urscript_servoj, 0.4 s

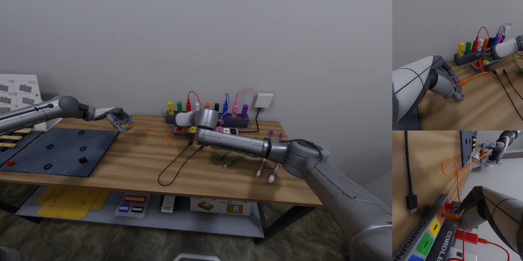R joints 61 25 -69 96 24 -44 -12, 718 109 74, 76 1 -65, -2 100 0, 3, tips 16 37 135, 17 63 136, 7 49 68, -11 47 60. L joints 40 85 -44 108 114 -39 16, 607 353 117, -15 -58 -80, -97 25 0, 0, tips 18 -41 122, 19 -63 123, 7 -49 68, -11 -47 60. Torso joints 651. Base. Head 4 42. Camera 139 9 555, 74 5 -68, 7 -100 0
servoj([1.0619, 0.4405, -1.2010, 1.6717, 0.4112, -0.7717, -0.2100]) # right
rq_move(247) # right
set_thumb([0.016, 0.037, 0.135]) # right
set_index([0.017, 0.063, 0.136]) # right
set_middle([0.007, 0.049, 0.068]) # right
set_ring([-0.011, 0.047, 0.060]) # right
servoj([0.6909, 1.4843, -0.7660, 1.8783, 1.9835, -0.6727, 0.2831]) # left
rq_move(255) # left
set_thumb([0.018, -0.041, 0.122]) # left
set_index([0.019, -0.063, 0.123]) # left
set_middle([0.007, -0.049, 0.068]) # left
set_ring([-0.011, -0.047, 0.060]) # left
set_torso([0.651])
set_base([0.000, 0.000, 0.0000])
set_head([0.0742, 0.7370])

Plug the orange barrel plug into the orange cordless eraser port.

servoj([1.0590, 0.4345, -1.2019, 1.6570, 0.4073, -0.7666, -0.2107]) # right
rq_move(255) # right
set_thumb([0.021, 0.074, 0.117]) # right
set_index([0.025, 0.027, 0.116]) # right
servoj([0.5969, 1.4165, -0.6270, 1.8541, 2.2815, -0.6836, 0.2091]) # left
set_thumb([0.019, -0.050, 0.118]) # left
set_index([0.021, -0.054, 0.119]) # left
set_middle([0.007, -0.049, 0.067]) # left
set_base([0.000, 0.000, -0.0002])
set_head([0.0730, 0.7369])
